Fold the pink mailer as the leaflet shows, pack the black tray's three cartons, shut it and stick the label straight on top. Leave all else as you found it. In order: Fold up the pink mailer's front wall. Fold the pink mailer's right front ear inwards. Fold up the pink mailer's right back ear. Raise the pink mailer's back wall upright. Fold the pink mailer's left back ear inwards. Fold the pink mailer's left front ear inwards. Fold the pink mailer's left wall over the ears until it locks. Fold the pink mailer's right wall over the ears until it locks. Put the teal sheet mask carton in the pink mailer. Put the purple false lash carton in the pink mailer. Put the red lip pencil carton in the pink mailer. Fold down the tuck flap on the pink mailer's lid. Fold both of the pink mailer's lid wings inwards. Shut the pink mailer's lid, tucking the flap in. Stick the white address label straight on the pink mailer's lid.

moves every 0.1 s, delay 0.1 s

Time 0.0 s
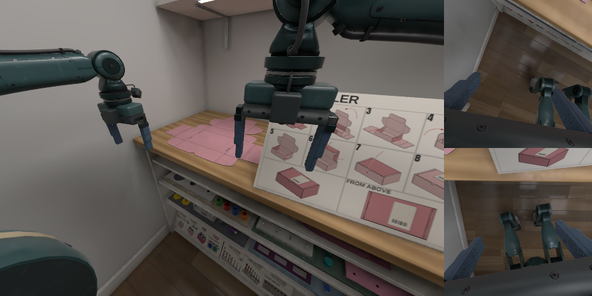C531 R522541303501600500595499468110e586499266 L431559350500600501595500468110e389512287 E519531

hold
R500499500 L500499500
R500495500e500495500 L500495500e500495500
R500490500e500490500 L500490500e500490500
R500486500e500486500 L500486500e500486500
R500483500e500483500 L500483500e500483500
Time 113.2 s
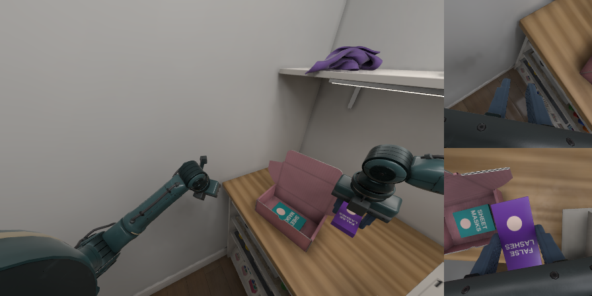C531 R585600320516598514565501424051e621536253 L488619356517586547594500465025e422605293 E519531

R469527544e468510545
R474533543501499500500
R479538542
R483541542
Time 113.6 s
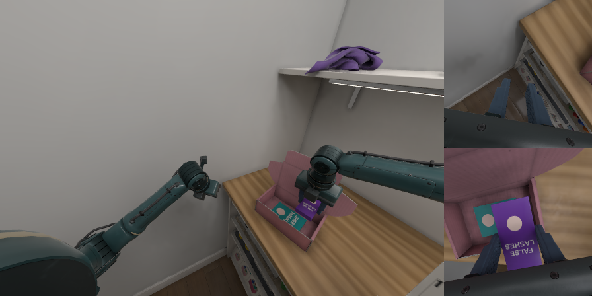C531 R572614339515598514565501424051e606543271 L488619356517586547594500465025e422605293 E519531

R487540538501499500500
R494526524
hold
hold
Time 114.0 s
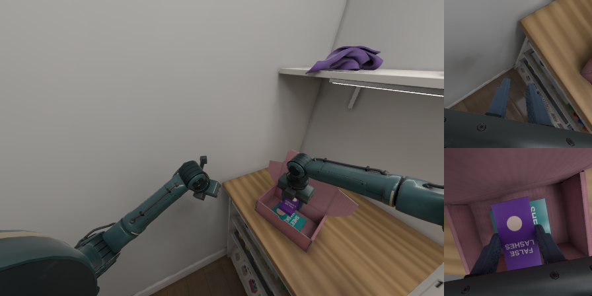C531 R568625350515598515566502425051e596551278 L488619356517586547594500465025e422605293 E519531

hold
hold
hold
R501500500
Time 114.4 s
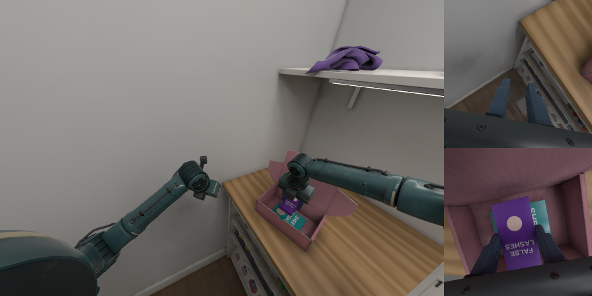C531 R569625350515598515566502425051e597551278 L488619356517586547594500465025e422605293 E519531

hold
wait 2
R500513500
R500527500
R500536500e491517504
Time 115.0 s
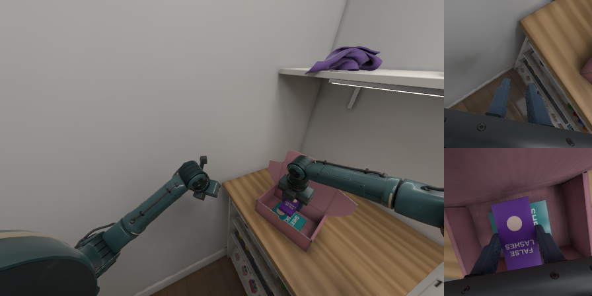C531 R569631350515598515566502425051e596555278 L488619356517586547594500465025e422605293 E519531

R500537500
R500527500
R500515500
R500506500
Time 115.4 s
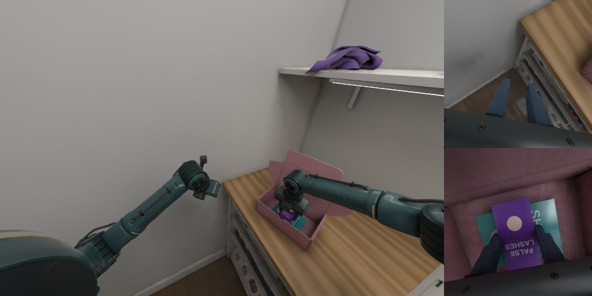C531 R569642350515598515566502425051e593560279 L488619356517586547594500465025e422605293 E519531

hold
hold
R500501500500500500510
hold
hold
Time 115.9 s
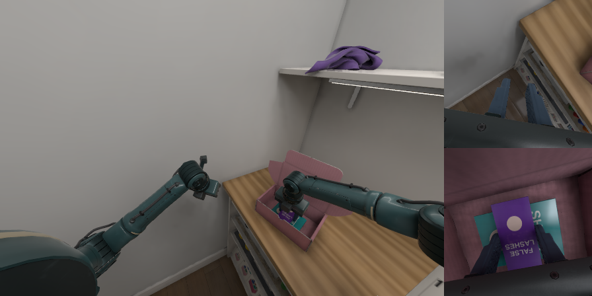C531 R569643350515598515566502425052e592561279 L488619356517586547594500465025e422605293 E519531

hold
R500488500
R500468500
R503456497e514473496
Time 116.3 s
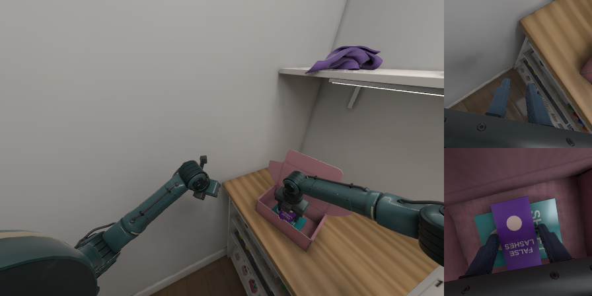C531 R569639350515598515566502425061e594558279 L488619356517586547594500465025e422605293 E519531

R508456491e519470491
R518461480
R530468467
R538474459499501501500
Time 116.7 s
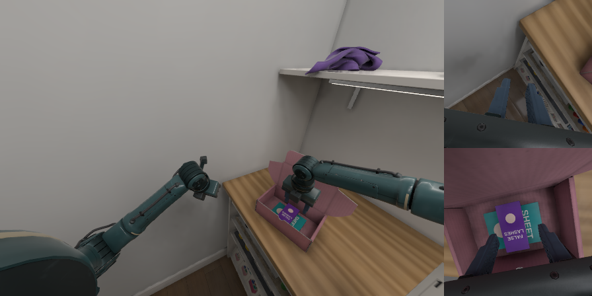C531 R575621343515598516566502425061e607547271 L488619356517586547594500465025e422605293 E519531

R542476457499503502500
R544477457498503502500e536486453
R545478458498503502500e531487451
R547481460498503502497e526491450
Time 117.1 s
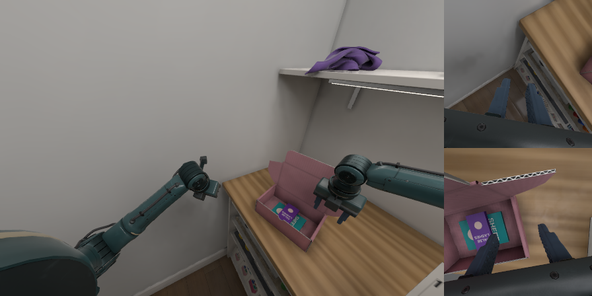C531 R593610325513598515564503423061e623540250 L488619356517586547594500465025e422605293 E519531

R550483462498503502500
R552486464498503502500
R553489466498503502500
R554495465498503502500
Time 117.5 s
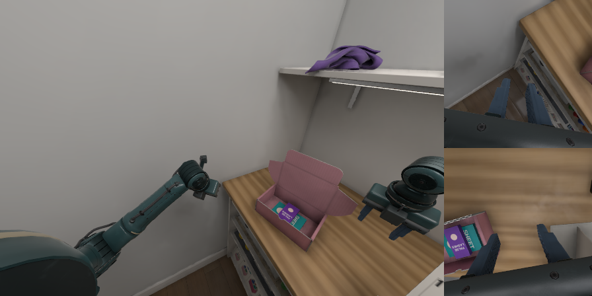C531 R612603311511599513561503420058e630539233 L488618356517586547594500465025e422605293 E519531

R553499463498504502500
R551505461499504502500e503504460
R548510459499503501497
R545514457499503501500
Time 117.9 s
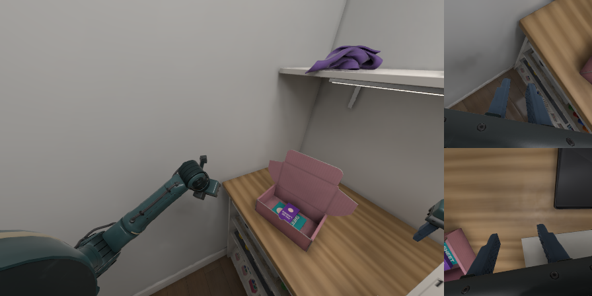C531 R638603293508599510556504417058e633542210 L488619356517586547594500465025e422605293 E519531

R543518455498503502500
R541521455498503502500
R538523454498503501500
R537525453499503501500
